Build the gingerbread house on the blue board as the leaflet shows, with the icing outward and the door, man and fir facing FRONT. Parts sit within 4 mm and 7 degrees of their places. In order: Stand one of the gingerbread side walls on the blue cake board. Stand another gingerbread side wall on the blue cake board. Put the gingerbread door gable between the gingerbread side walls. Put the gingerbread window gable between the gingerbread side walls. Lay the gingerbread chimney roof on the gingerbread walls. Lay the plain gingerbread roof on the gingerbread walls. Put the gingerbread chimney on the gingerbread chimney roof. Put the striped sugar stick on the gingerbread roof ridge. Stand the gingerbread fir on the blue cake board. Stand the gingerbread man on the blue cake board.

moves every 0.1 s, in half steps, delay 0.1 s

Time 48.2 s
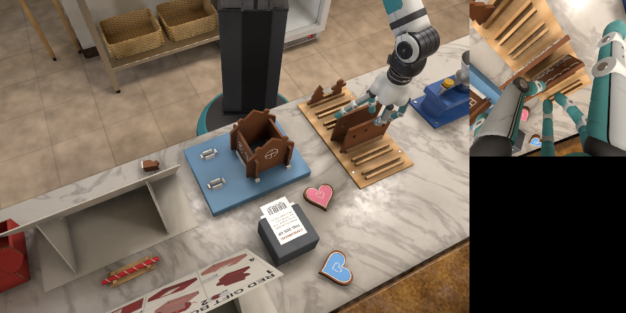C556 R599694412498600504541504409024t500480647i611464631m512516646r488516647l388464629e557575485

hold
R497502503
R497508503
R497516503
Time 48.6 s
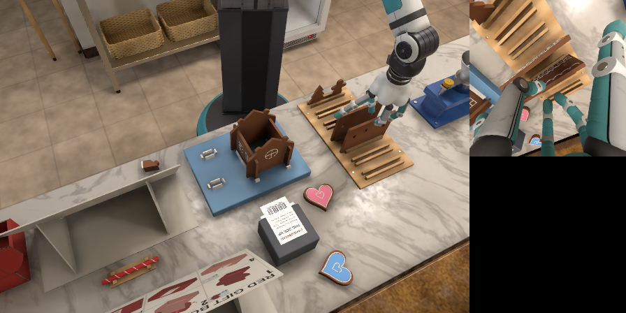C556 R598695413498600504541504409024t500480647i611464631m512516646r488516647l388464629e557576484

R499522502
R497526503
R496524502t500502500m499499500r501498500
R496518502t500506500m497496500r503496500
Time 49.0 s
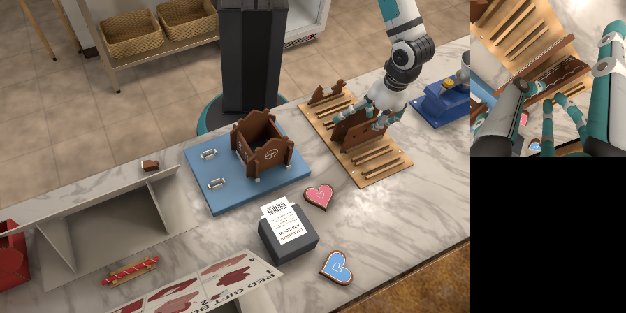C556 R598700413498600504541504409024t500480647i611464631m512516646r488516647l388464629e558578483

R497510503501500498500r503496500
Rt500506500m497496500r504495500
R499498502t500506500m497496500r504495500
Rt500506500m497496500r504495500
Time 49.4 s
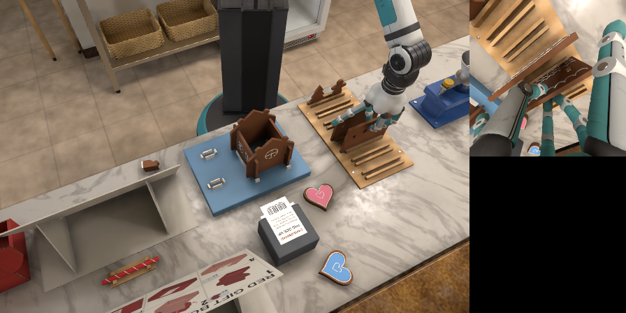C556 R598703413499600505541505409011t500488647i611464631m509511647r492511647l388464629e558580482

Rt500503499m496496500r504495499
Rt500507496m496495497r504494496l500500501
Rt500520487i499500501m490486489r511485488l502501502
Rt500530476i496501503m485479480r516478479l506502505
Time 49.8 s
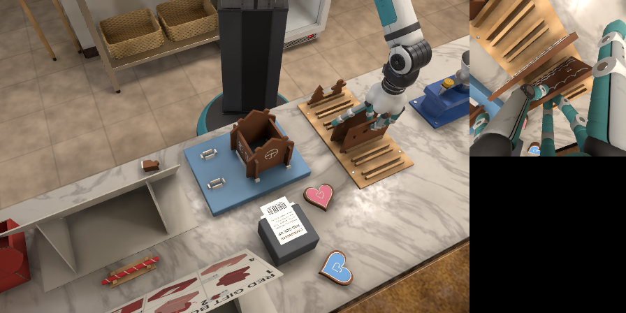C556 R598703413499600505541505409006t500490647i611464631m507509647r494509647l388464630e558580482

Rt500532473i493502505m484477478r517476477l506502505
R497494503i494502505m484477479r517476478l506502505
R497488503t500531475i494502505l506502505
R496478502i494502504l506502504
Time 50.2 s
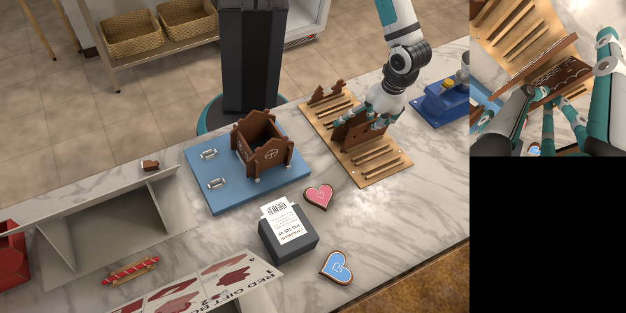C556 R598702413499600504541505409004t500491646i604466637m506509646r495509646l395466636e558580483

R493462499499498502500i494502504r516475478l506502504
R487444497497494503500i496502503l507502504
R475430490498488506500i494502503l507502504
R458422481497480510500i496501502l507502504
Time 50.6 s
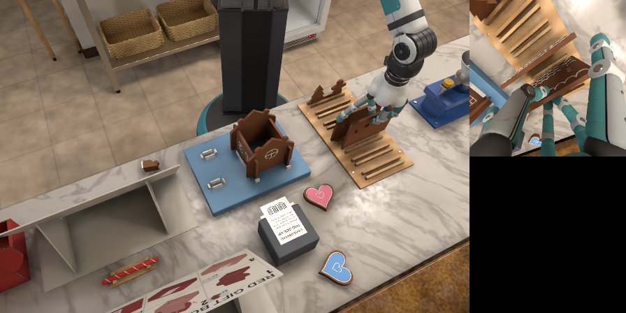C556 R595691411496600503545504411004t500491646i597469642m506509646r495509647l403469641e555573485

R442416470496472515500
R430410465496468517500i496501502l505502503
R426410464498464519500
R423412465496462520500
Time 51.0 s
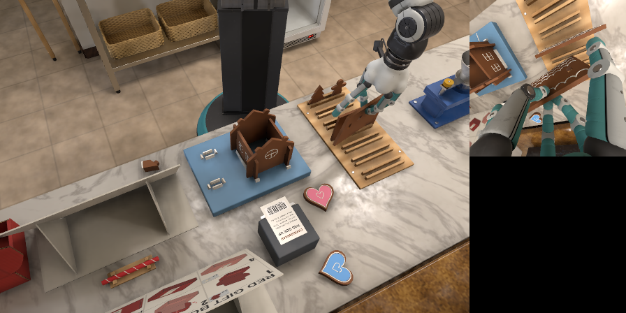C556 R581672403484599497565508424004t500491646i592470644m506509646r495509647l409471644e550566488

R421418466498460524500
R422426472501458527500i498501501r515475478l501500500
R421436476503456528500
R419442482504454529500
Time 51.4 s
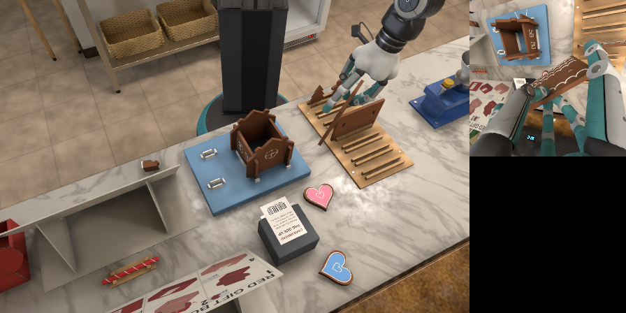C556 R566657396470595490581520445004t500491646i590471645m506509646r495509647l411471645e546561489

R418452487506450534500
R417462491509450536500
R420478496513454537500
R422494500513456537500
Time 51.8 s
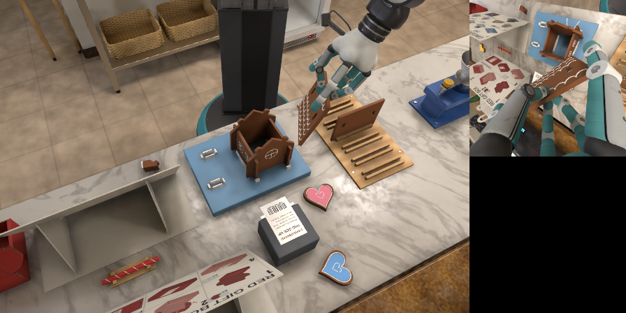C556 R545647392451585481587547483004t500491646i589471645m506509646r495509647l411471645e541556493

R424518504513462534500
R427536510511468530500
R430556515511474527500
R435572519510478526500
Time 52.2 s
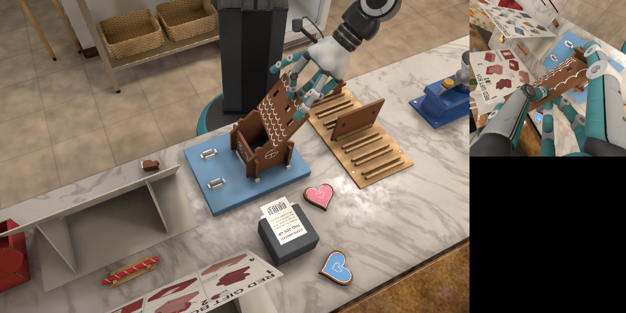C556 R531653393439575474576564507004t500491646i589471645m506509646r495509647l411471645e539555493

R437590523508482522500
R440600526508486519500
R444594524507488516500
R454580521504490514500m485476479r515474478
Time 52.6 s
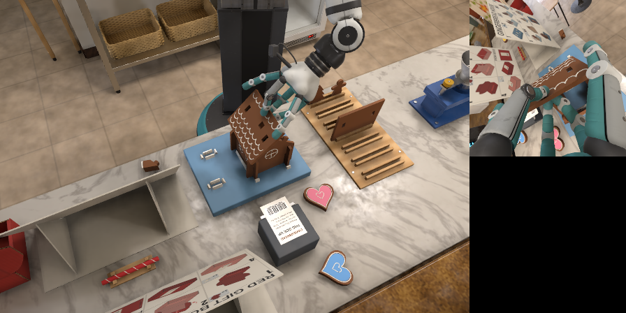C556 R517673397431566471563575521004t500491646i589471645m506509646r495509647l411471645e538560487

R468556517502492510500
R480532512502496507500
R489512507
hold
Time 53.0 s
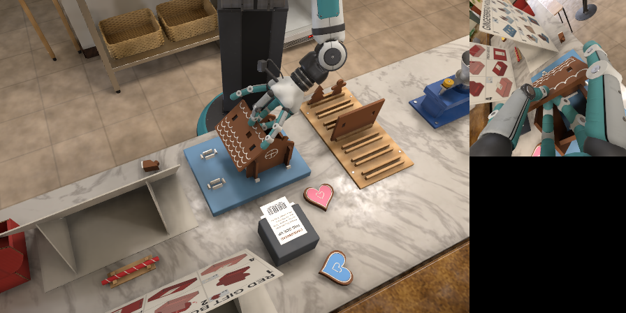C556 R511684399428562469556578526004t500491646i589471645m506508646r494509647l411471645e538566482

hold
R500500503
R502504504
R505508504497498500500
R506512505
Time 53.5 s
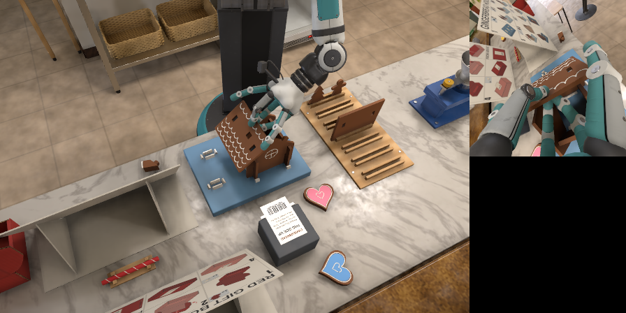C556 R511686400428562468556579526004t500491646i589471645m506508646r494509647l411471645e538567482

R509512508
R509510508
R508510506
R506510505
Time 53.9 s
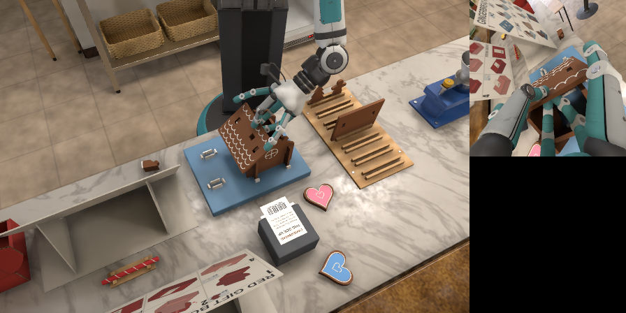C556 R513688401428561467556579525004t500491646i589471645m506508646r495509647l411471645e539569481

R505508504
R502504504
hold
hold
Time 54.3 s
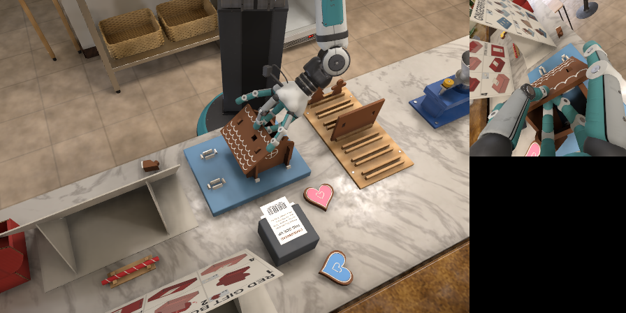C556 R515690401428561467556579525004t500491646i589471645m506508646r494508647l411471645e541570481

R497500503t500524482m489481485r511480484
Rt500509495m496493496r504492496
Rt500499500m500501500r500501500
R497500503
Rt500500499m500501499r500501499
Rm500501499r500501499
Rt500498499i502499499m502502500r498502500l498499499
Rt500494499i509497495m503505500r497505500l491497495
R499498502t500493499i513496492m503504500r497504500l487496493
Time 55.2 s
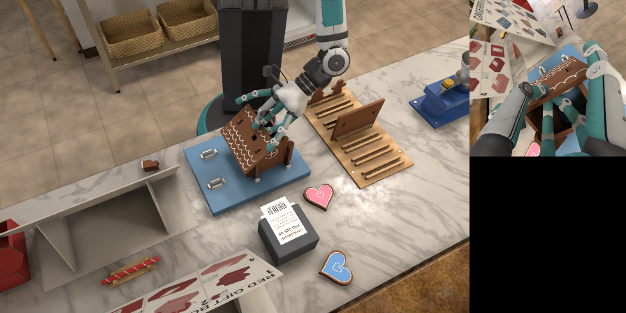C556 R515690401428561467556579525010t500487647i590471645m508511646r493511647l411471645e541570481

Rt500496500i517495489l483495489
Rm501501501l486496490
Ri509497492l491497493
Ri505498495l494498495
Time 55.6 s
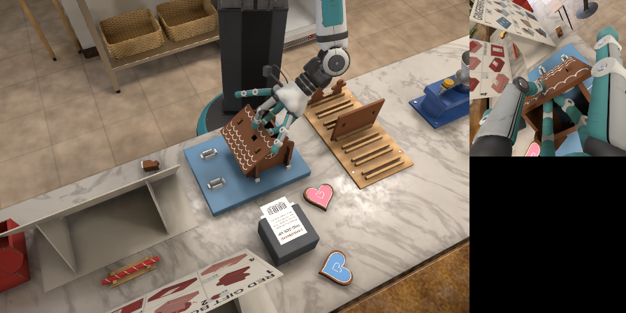C556 R515690401428561467556579525020t500481646i607465634m511515646r490514646l394466634e541570481

hold
Rl498499498
hold
hold
R505492507
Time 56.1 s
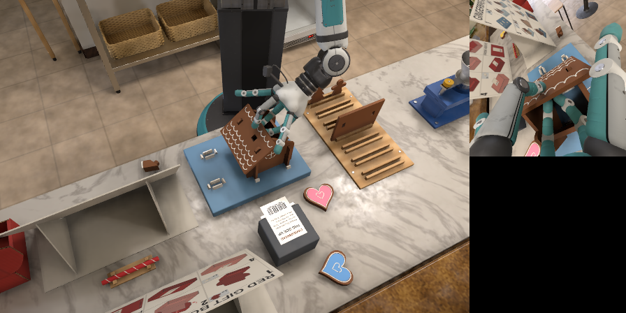C556 R515690401428561467556579525021t500481646i609465633m511515647r490515647l388464629e541570481

R515484510
R527476514497502497500
R537470518494508492500t500499500m501501500r498502500
R540474517484520482500
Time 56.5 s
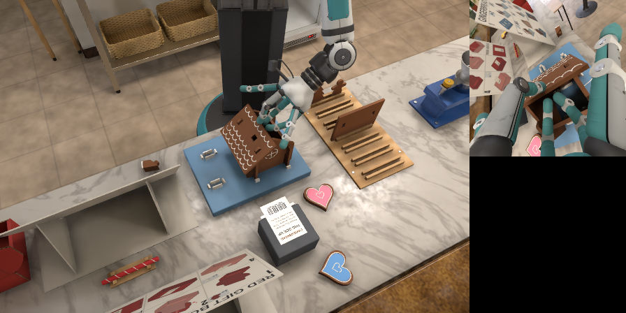C556 R521686404429563468559578522021t500481646i609465633m511515647r489515646l387464629e543566484

R538484516473532470500r499501500
R537492515465544461500
R535496514464552455500
R535498511464558455500
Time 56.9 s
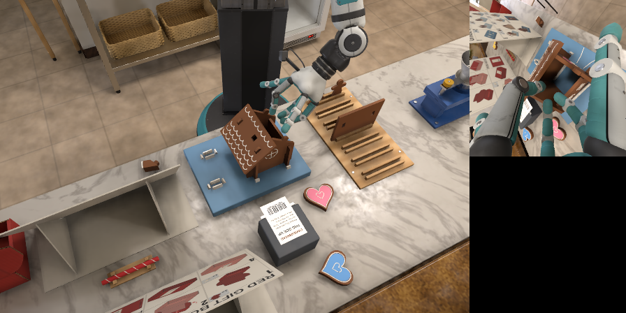C556 R529684407437572471577563489023t500481646i609465633m512516647r488516646l387463629e543563487

R535498511466560456500
R534500510470562457500
R531502510473564457500
R526502509476566460500
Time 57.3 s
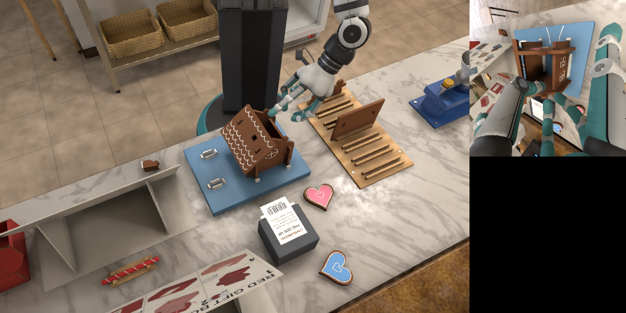C556 R538685409454586479572523434024t500481646i609465633m512516647r488516646l387463629e541559490

R526504509479568462500
R526506506482568462500
R523508506487570463500
R523508506490572465500
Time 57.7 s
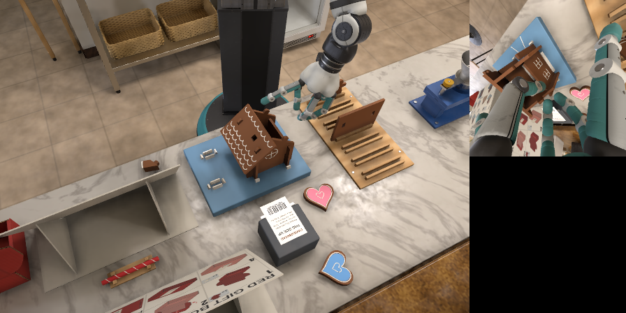C556 R544686410469594486537498407024t500481646i609465633m512516647r488516646l387463629e540558490

R523510506493574468500
R523510506496574468500
R522510505499574470500
R522510505503574471500
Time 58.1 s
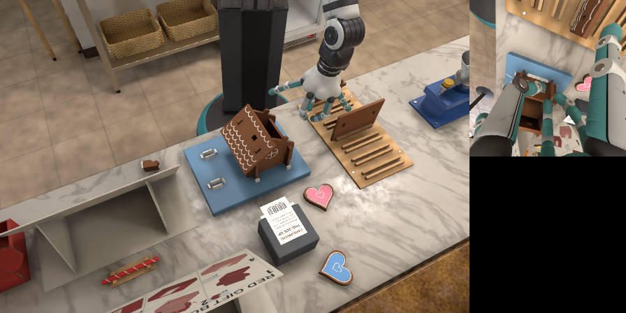C556 R550689412487599494478491403023t500481646i609465633m512516647r488516646l387463629e537559488

R522510505507576472500
R519510505510576475500
R519510505513574477500
R518510507518574478500
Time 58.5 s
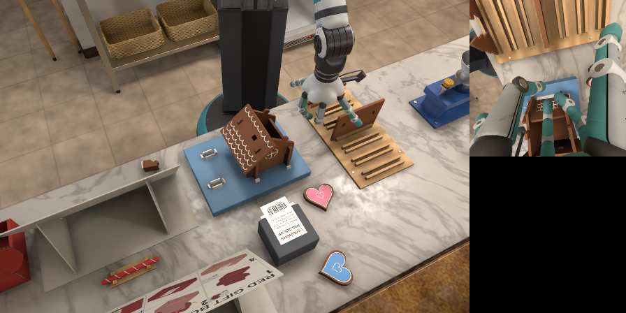C556 R557692413508600504423509437023t500481646i609465633m512516647r488516646l387463629e534562485

R516510506521576478500
R515510504524574481500
R512510505528572482500
R515510504531572484500
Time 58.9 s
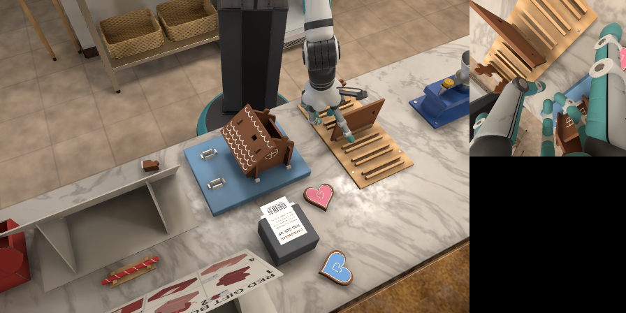C556 R561695414524596511405526485023t500480646i609465633m512516647r488516646l387463629e532565482

R515510504534572487500
R515510504537570487500
R512510505541568488500
R512510505545566490500
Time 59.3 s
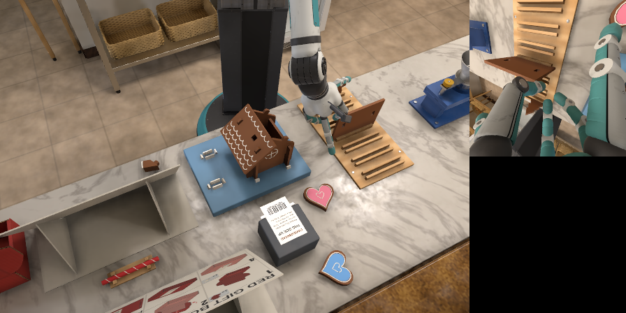C556 R565697414542589519416530545024t500480646i609465633m512516647r488516646l387463629e529571477

R513512506546562491500
R512510505545556493500
R510508503541546495500
R507504504529532496500
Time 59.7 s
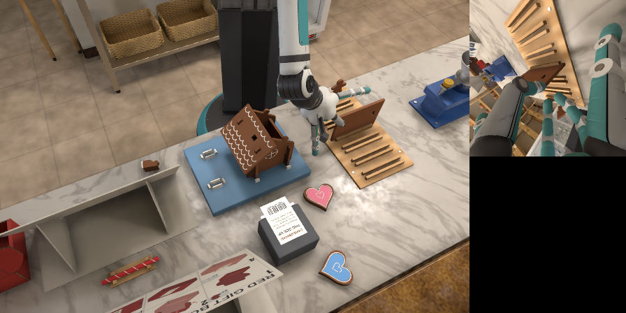C556 R568699415557578526448510585023t500481646i609465633m512516647r488516646l387463629e526579473

R503502503518520497500
R500500503
hold
R499496502500500500500
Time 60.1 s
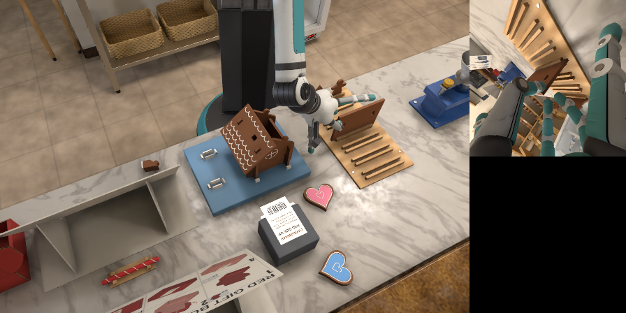C556 R570700415561574528459500591023t500480646i609465633m512516647r488516646l387463629e525582471

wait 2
R500502503
R503506505
R509512508
R514518509
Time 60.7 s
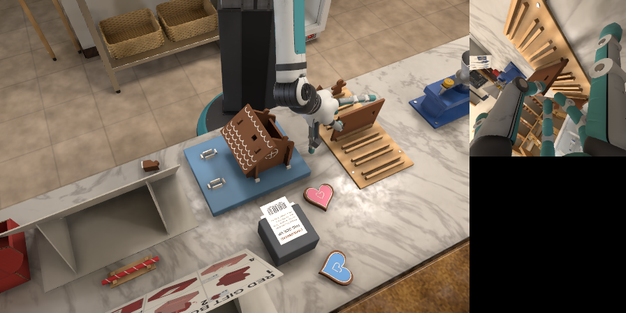C556 R570701415561574528459500591023t500480646i609465633m512516647r488516646l387463629e525583471

R515520510
R515520510t500501500m499498500r501499500
R512514507t500504500m497496500r503496500
R506508505m497496500
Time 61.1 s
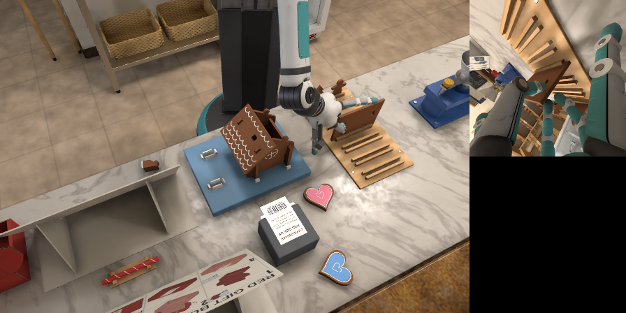C556 R574706417561574528459500591023t500481646i609465633m511515647r489516646l387463629e527585470

Rt500504500m496495499r503496500
Rt500504501m496495500r503496500
Rt500504500r503496500
Rt500505500m497496500r503495500
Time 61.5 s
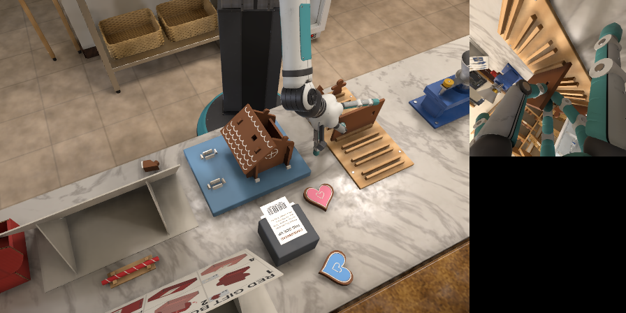C556 R575707417561574528459500591010t500486647i609465633m507510647r492511647l387463629e528586470

Rt500501499m499499499r504495499
Rr505494501
Rt500513492i503499497m492489492r508490492l502501502
Rt500525484i500500499m485481485r514482483l505501504
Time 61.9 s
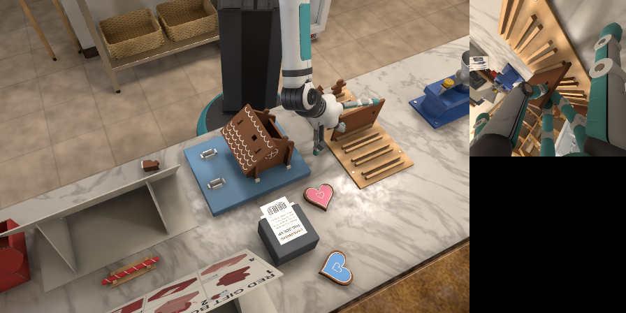C556 R575707417561574528459500591007t500487647i609465633m507509647r494508649l388463629e528586470

Rt500533475i497501502m481475477r518476474l506502505
R499490502i496501504l506502505
R499478502t500530476i497501503l506502505
R497462503i498501502r517476476l506502505
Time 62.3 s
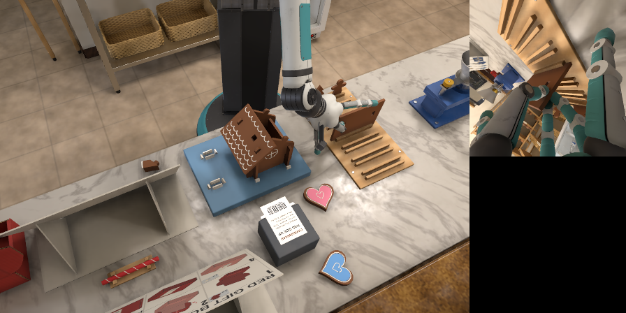C556 R575707417561574528459500591003t500490646i603466637m506507646r495507647l393465634e528586470

R496450505500502500500i497501502l506502504
R490444510503508500500l506502504
R477444515504516501500i498500501l506502504
R462448523510528503500i497501502l507502504
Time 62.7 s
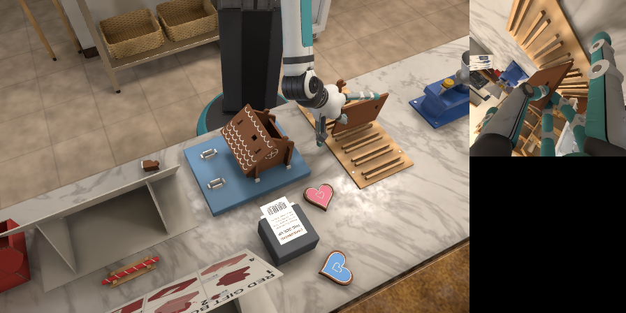C556 R574697418562574526462499592003t500490646i600468640m505507646r494507647l400468639e527578473

R451452535516540503500i497501502m483475477l507502504
R440456541519548502500
R433460543521550499500t500529477i498501501l504502502
R432464542523552498500
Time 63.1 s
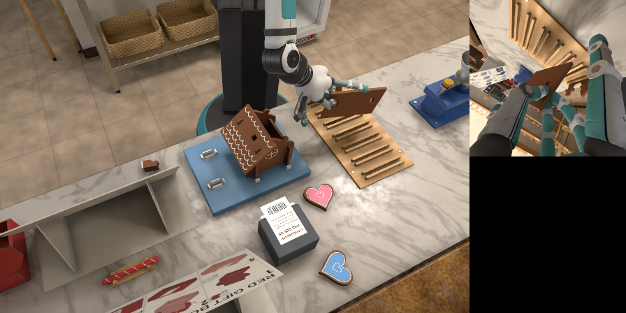C556 R562686425566574513495487599003t500490646i597468642m505507646r494507647l408470644e518560484

R431468539522552495500
R428476537522552492500i498501501
R426484533522550489500
R426494524521548487500i497501501m482474476r517477477l501500500
